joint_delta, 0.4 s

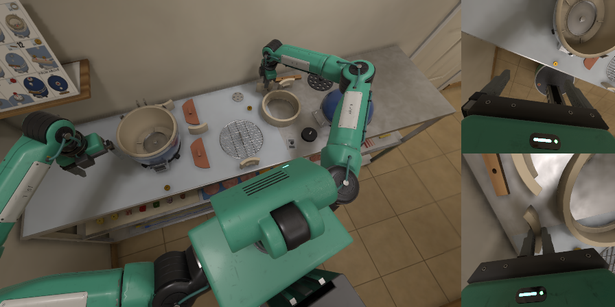R joints 100 52 -115 74 -79 74 -53, 678 -455 59, 1 0 -100, -95 30 -1, 14. L joints 135 61 -113 113 -64 98 -130, 478 324 318, 0 0 -100, 0 -100 0, 110. Torso joints 576. Base. Camera 63 87 940, 37 -19 -91, -48 -87 -1

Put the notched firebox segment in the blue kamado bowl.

R520499507515505526515486 L500501500501500500500500 B500500500
